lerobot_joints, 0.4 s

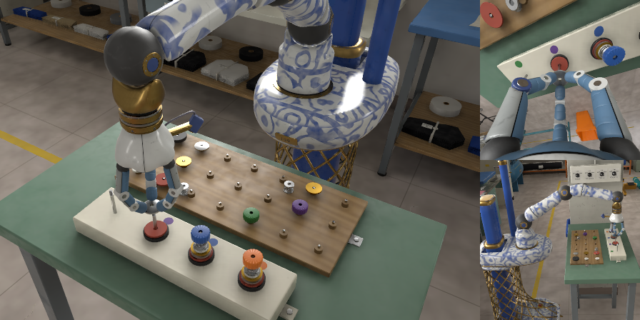R joints -10 53 -24 52 19 78 -47, 670 -7 997, 0 -1 -100, 79 62 0, 17, tips 0 -15 147, 15 9 147, -15 9 147. Torso joints 542. Base. Camera 1065 374 1498, -69 -38 -62, -50 87 2
{"j1.pos": -9.8, "j2.pos": 53.0, "j3.pos": -24.0, "j4.pos": 51.6, "j5.pos": 18.8, "j6.pos": 78.3, "j7.pos": -47.3, "grip.pos": 12, "thumb_x.pos": 0.0, "thumb_y.pos": -15.1, "thumb_z.pos": 147.0, "index_x.pos": 15.0, "index_y.pos": 8.9, "index_z.pos": 147.1, "middle_x.pos": -15.1, "middle_y.pos": 9.0, "middle_z.pos": 147.1, "t1.pos": 542.3, "forward.pos": 0.0, "left.pos": 0.0, "turn_left.pos": 0.0}

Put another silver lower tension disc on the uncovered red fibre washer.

{"j1.pos": -10.0, "j2.pos": 53.0, "j3.pos": -23.8, "j4.pos": 53.5, "j5.pos": 18.8, "j6.pos": 76.4, "j7.pos": -47.6, "grip.pos": 2, "thumb_x.pos": 0.0, "thumb_y.pos": 0.8, "thumb_z.pos": 139.1, "index_x.pos": -4.9, "index_y.pos": -3.2, "index_z.pos": 135.0, "middle_x.pos": 4.9, "middle_y.pos": -2.1, "middle_z.pos": 135.1, "t1.pos": 542.3, "forward.pos": -0.1, "left.pos": 0.0, "turn_left.pos": 0.0}
